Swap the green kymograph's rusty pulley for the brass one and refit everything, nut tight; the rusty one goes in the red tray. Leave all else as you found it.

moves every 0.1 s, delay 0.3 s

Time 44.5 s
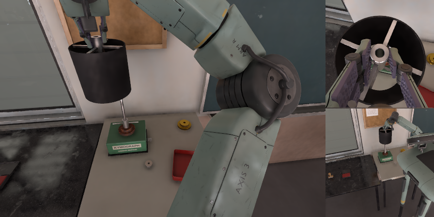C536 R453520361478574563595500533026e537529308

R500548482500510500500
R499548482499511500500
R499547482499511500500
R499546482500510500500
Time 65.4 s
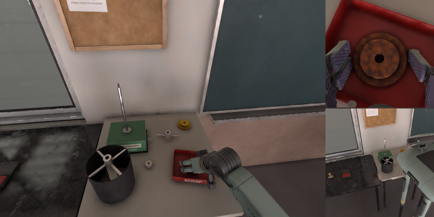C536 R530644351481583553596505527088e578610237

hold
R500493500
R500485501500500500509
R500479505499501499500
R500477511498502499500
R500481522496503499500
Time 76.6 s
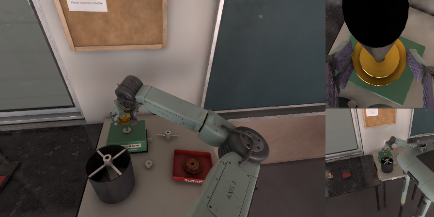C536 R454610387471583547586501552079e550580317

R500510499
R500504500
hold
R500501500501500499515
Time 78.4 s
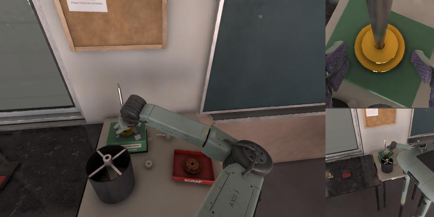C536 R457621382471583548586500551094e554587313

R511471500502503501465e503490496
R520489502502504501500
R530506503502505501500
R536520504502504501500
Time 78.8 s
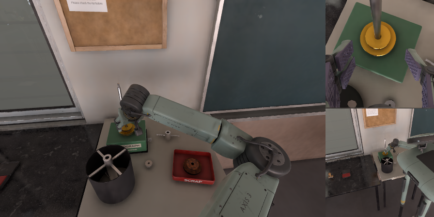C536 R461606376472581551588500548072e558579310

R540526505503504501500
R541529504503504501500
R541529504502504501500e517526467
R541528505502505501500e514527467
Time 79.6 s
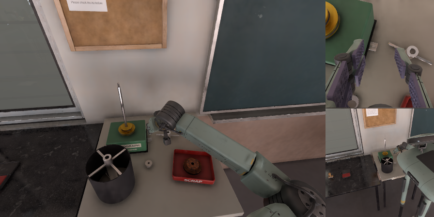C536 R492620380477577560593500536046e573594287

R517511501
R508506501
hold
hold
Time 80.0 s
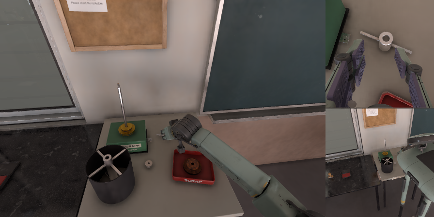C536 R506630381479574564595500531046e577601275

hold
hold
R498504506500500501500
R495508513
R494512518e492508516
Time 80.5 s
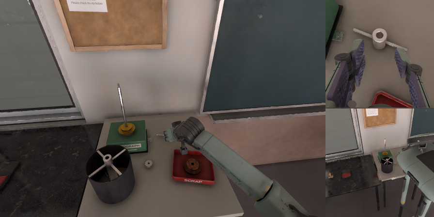C536 R508631382480574564595500531046e577602274

R494514519
R495513515
R496511510
R498506505
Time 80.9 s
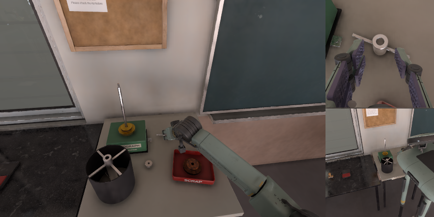C536 R506634387479574564595501531046e575604278

R500502502
hold
R500500500500500500469
hold
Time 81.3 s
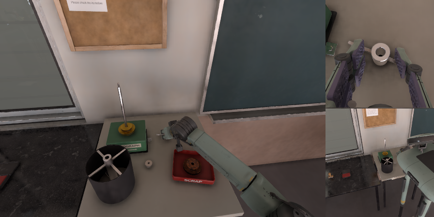C536 R504639391479574564595500531046e573606282

hold
hold
hold
hold
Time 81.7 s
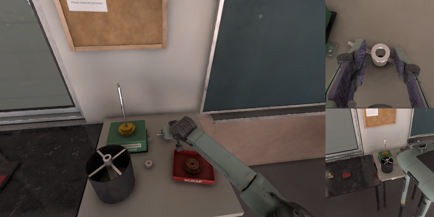C536 R504639392479574564595500531038e573606282

hold
hold
hold
hold
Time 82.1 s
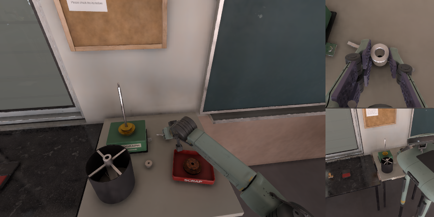C536 R504639392479574564595500531025e573606282

R500491500
R499481499
R496471498
R491466496500499500500e501483508
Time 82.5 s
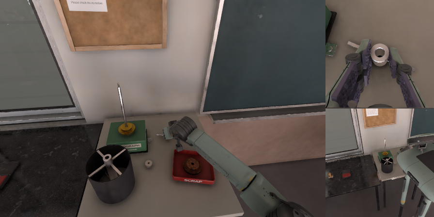C536 R504639392479574564595500531025e573606282

R486460493500498500500e500480510
R481454491500497500500e499477512
R479453491500497500500
R479453491500497500500
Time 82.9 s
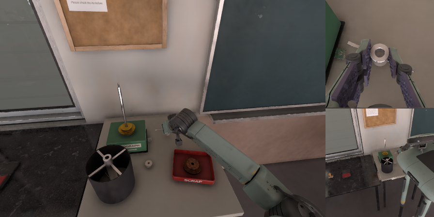C536 R503628391479574564595500531025e573599284

R479453491500497500500
R478453490500497500500
R479453490500497500500
R479453491500497500500
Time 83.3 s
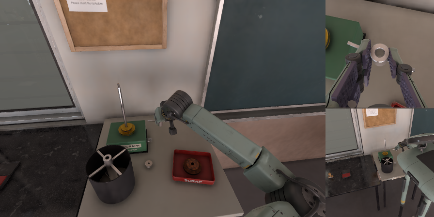C536 R494608386476574562594500535025e573588290

R480454491500497501500e490475513
R479453491500497501500e488476514
R478452491500497500500
R479452491501497500500
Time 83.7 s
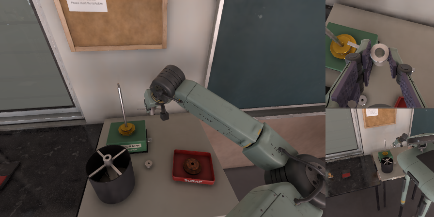C536 R485587382474575561592500540025e569574296

R479454491501497500500
R478458494500497500500
R473466503500497500500
R469476512500497501500
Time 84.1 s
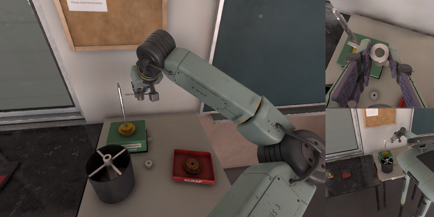C536 R476566378471574560590500544025e564561301

R468489519501497501500
R471497522501498500500
R480503516501499500500
R490506508
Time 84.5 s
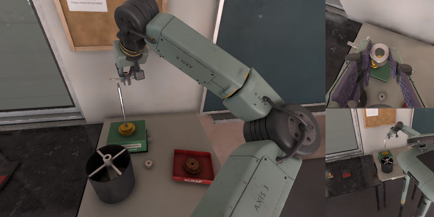C536 R464551378468575558588501548025e554550308

R497505503
hold
hold
hold
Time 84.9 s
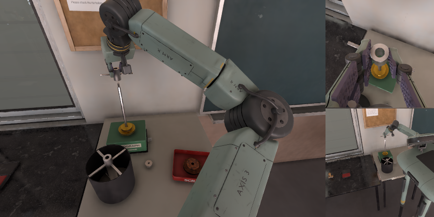C536 R455551385467574558587500550025e546549313

R501506500
R501512500
R501514500500500501500
R500514499
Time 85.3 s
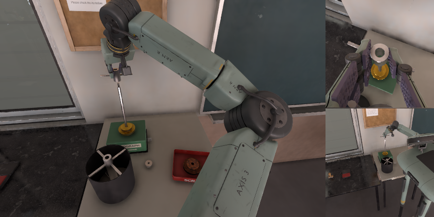C536 R455552385466574558587500550025e546549313

R500515500
R500517500
R500523500
R500529500
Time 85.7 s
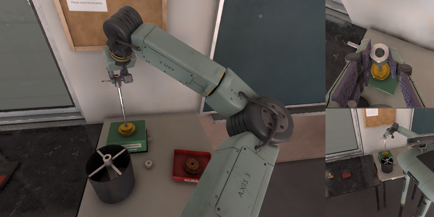C536 R455558385466574558587501550025e548552313

R500536500
R500540500e508524500
R501542500
R501542500
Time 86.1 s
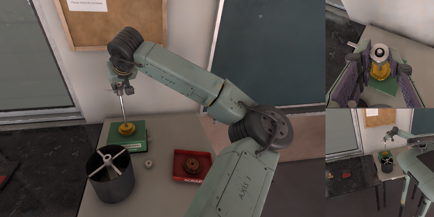C536 R455569385466574558587501550025e551557313

R500542499
R500541500
R500541500
R500540500e504525498
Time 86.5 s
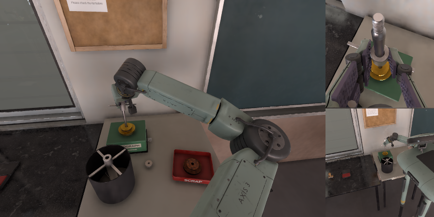C536 R455588385466574558587501549025e554568313

R500534499
R500525499
R500515500
R501508500
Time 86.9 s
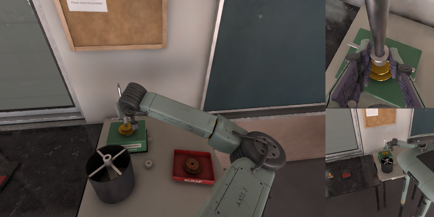C536 R455606385466574558587501549025e556577312

hold
R500502500500500500521
hold
hold
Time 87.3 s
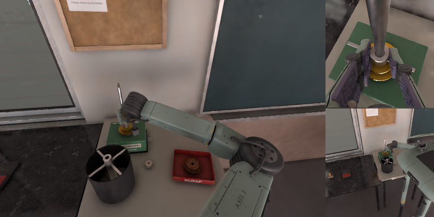C536 R455612385466573558587501550025e556582311

hold
hold
hold
hold
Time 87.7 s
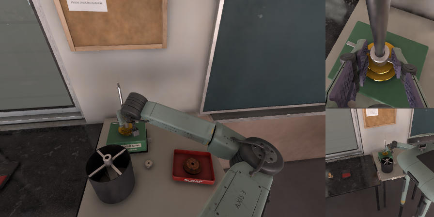C536 R455613385466574558587501550040e557582311

hold
R504496493
R508492484
R511489476500502500500
R510487471500504499500
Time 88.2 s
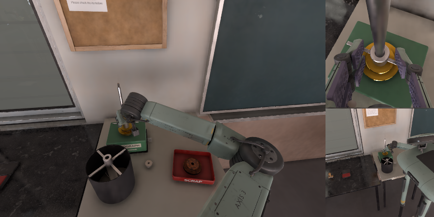C536 R455612385466574558587501550046e557582311

R505486467499508499500e506488494
R500484465499512500500e497484502
R494484464500515500500e488479511
R491485464500517500500
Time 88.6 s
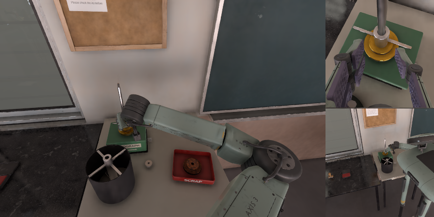C536 R459607374469574560589500546046e561579306

R489488463499519500500
R488491463499519499500
R488494462499518499500e464457521
R489497462499518500500e459457518
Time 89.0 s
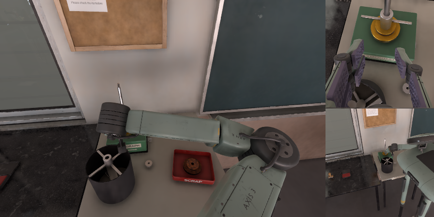C536 R457600358483574566597501524046e558571309

R489498461500519500500e453459518
R489500462500518499500e449456512
R491500465499517499500e451463508
R492499468499515500500
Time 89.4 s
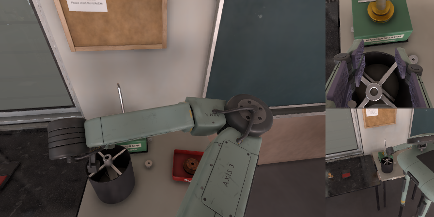C536 R452598341502574567600501496046e542554318

R493500475499512500500
R495501484499508500500
R497500492
hold
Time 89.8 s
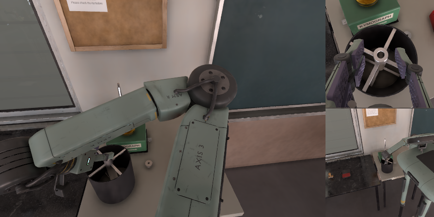C536 R449598327518574565596500473046e522539323

hold
hold
hold
hold
R499501500
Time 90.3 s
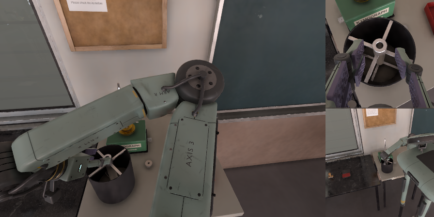C536 R448598324521574563595500468046e515537324

hold
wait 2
R502505504
R503511508500501500500
R504516510
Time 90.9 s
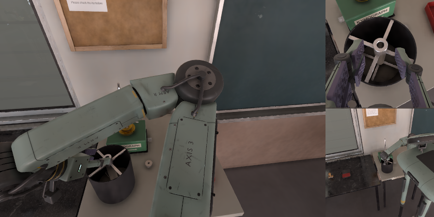C536 R448598324521575563595500468046e515538324

R504517511500501500500
R503515509
R502512506
R501507502
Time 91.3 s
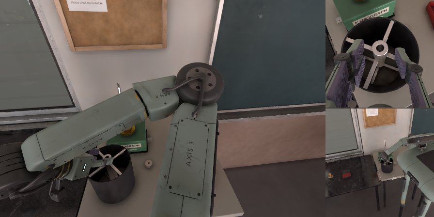C536 R449602327522574563594500467046e516539324

hold
R500500500
R500500500500500500469
hold
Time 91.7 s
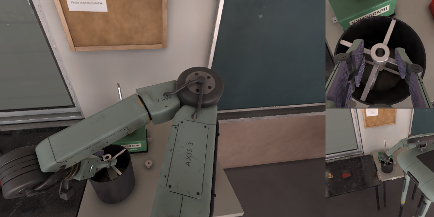C536 R450608329522574563594500467046e517542325

hold
hold
hold
hold
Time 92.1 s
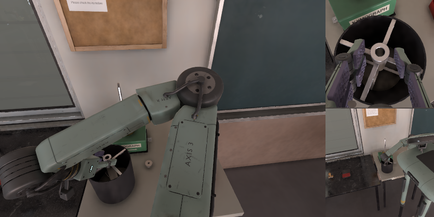C536 R450608329522574563594500467041e517542325

hold
hold
hold
hold
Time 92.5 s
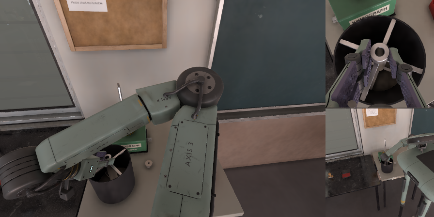C536 R450608329522574563594500467026e517542325

R500490501
R500480501
R500468502501498500500
R500459504502495500500e514490490
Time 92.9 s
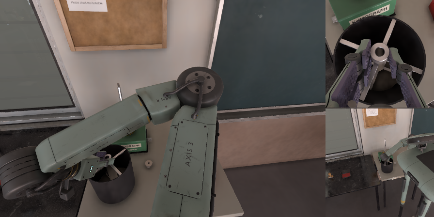C536 R450608329522575563594499467026e517542325

R500452507502493500500
R501448509501491500500
R501447510501489500500
R501446511502489500500
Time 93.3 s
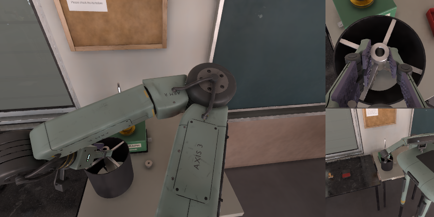C536 R450596330520575563595500470026e522538322

R501445511502489500500
R500446511502490500500e510499494
R500446511501490500500
R501447510501489500500
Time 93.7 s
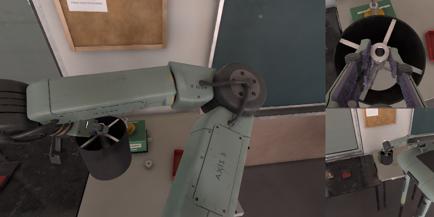C536 R450573335509575565599500486026e532536316

R501446510502489501500
R501446510502489501500
R500446511501489500500
R501451512501490500500
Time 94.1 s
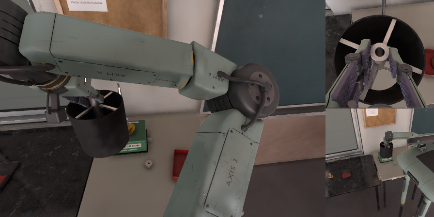C536 R450550340499575566600499502026e535535313

R502458520502490501500
R503468528502489501500
R504481538501489500500e498511509
R506491546501490500500
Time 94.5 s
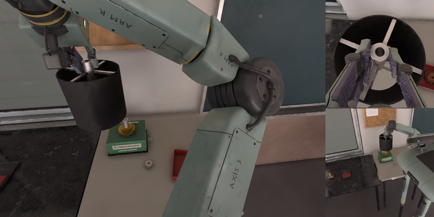C536 R451527345488576564598500519026e534531311

R506497551501490501500
R506498550501490501500
R506498545501491500500
R505498538501492500500
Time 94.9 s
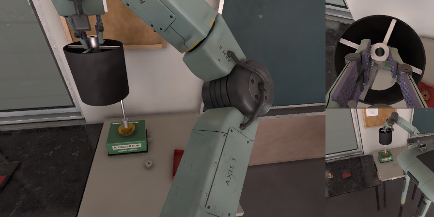C536 R452519361477575562594500535026e532534315

R503502525501495501500
R501504511501497501500
R499502502
hold
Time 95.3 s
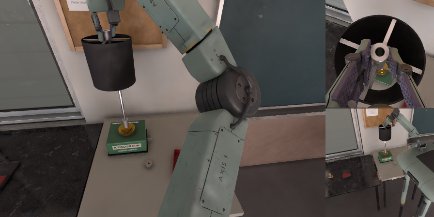C536 R455519382468575558588500548026e530538318

R500498498
hold
hold
hold
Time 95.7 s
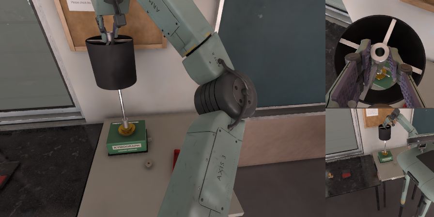C536 R455521385466574558586500551026e530540319

R500497498
hold
R501497498
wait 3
R500503499501500499500
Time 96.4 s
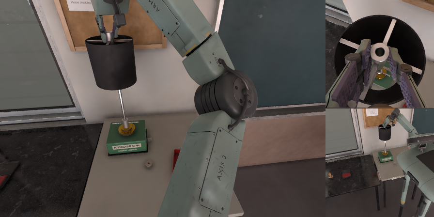C536 R455521385466575558586500551026e530540319

R500509499
R500512499500500499500e502510504
R500512499e503511504
R500512499e505510502
R501513499e507510501
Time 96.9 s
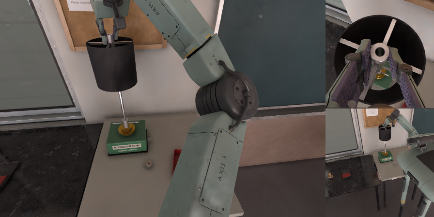C536 R455523385467574558586499550026e531541319

R501519499
R500526499
R500532499
R501537499
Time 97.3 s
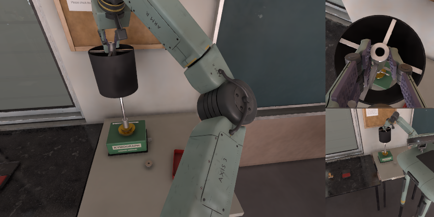C536 R455530385468575558586498551026e533546321

R501539499
R501539499499500500500
R501538499e509527500
R500535499
